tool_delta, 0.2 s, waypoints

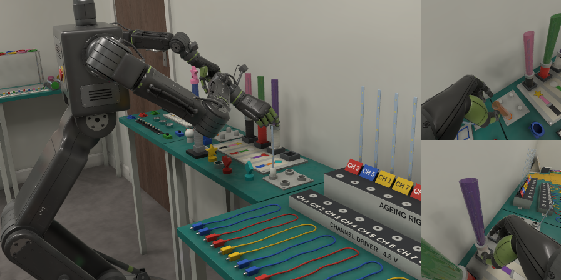R 180 478 1649, 45 80 40, 67 0 -74, 27, tips 15 18 124, 15 76 125, 6 44 74, -10 40 65, -22 40 58. L -13 408 1920, 9 98 -19, -91 0 -42, 21, tips 15 -21 125, 16 -71 126, 6 -43 75, -10 -40 66, -21 -39 60. Base. Camera 1352, -2 31 95, 100 6 0

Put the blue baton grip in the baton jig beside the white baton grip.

R496483480518500476499t500500500i500500500m500500500r500500501l501499502 L501500500t500500500i500500500m500500500r500500500l500500500 B500500500
